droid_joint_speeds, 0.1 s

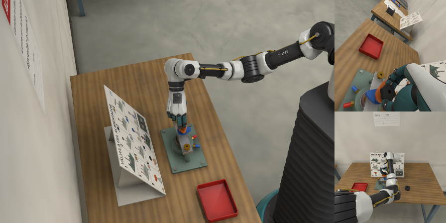R joints 33 34 82 65 -97 -57, 512 -367 181, 0 -1 -100, 47 88 -1, 29, tips 14 25 124, 24 69 125, 6 68 125, -10 42 56, -22 42 51. Torso joints 447. Base. Camera 1062 681 1562, -28 -61 -74, -88 48 -5

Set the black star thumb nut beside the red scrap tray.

[0.58, -0.23, -0.86, -0.19, -0.70, -1.33, 0.86, 0.000, 0.000, 0.000, 0.000, 0.000, 0.000, 0.000, 0.000, 0.000, 0.000, 0.000, 0.000, 0.000, 0.000, 0.000, 0.000, 0.000, 0.000, 0.00]
